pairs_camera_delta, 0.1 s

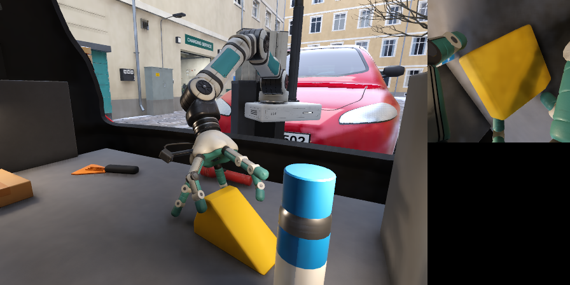R 26 117 449, 25 89 -38, 67 12 74, 123, tips 0 -70 147, 113 -36 129, 41 56 147, -41 56 147, -113 -36 129. Camera 277, 0 -97 -23

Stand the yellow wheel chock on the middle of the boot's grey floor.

position x=+2 y=+10 z=-2 rotation rx=-0.1 ry=+0.0 rz=+0.1 grip=-7 thumb thumb_x=+0 thumb_y=+2 thumb_z=+0 index index_x=+0 index_y=+0 index_z=+0 middle middle_x=-3 middle_y=-3 middle_z=+0 ring ring_x=+3 ring_y=-4 ring_z=+0 little little_x=+0 little_y=+0 little_z=+0
